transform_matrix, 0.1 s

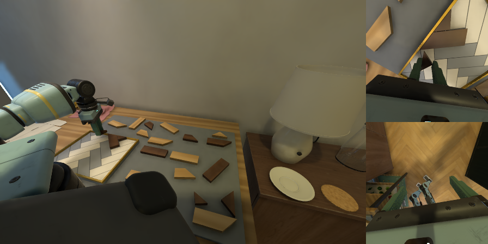R 286 -401 148, 1 -1 -100, -57 -82 0, 110. L 139 727 74, 1 0 -100, -41 -91 0, 26. Base. Head 55 32. Camera 174 74 449, 49 69 -53, 82 -57 0
right matrix: 0.820 -0.572 0.011 0.286 -0.572 -0.820 -0.009 -0.401 0.014 0.001 -1.000 0.148; gripper: 0.110
left matrix: 0.912 -0.410 0.005 0.139 -0.410 -0.912 -0.001 0.727 0.005 -0.001 -1.000 0.074; gripper: 0.026
base: 0.000 0.000 0.000
head: 0.961 0.559

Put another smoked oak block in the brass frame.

left matrix: 0.775 -0.632 -0.002 0.118 -0.632 -0.775 0.004 0.767 -0.004 -0.002 -1.000 0.073; gripper: 0.000
head: 0.959 0.559
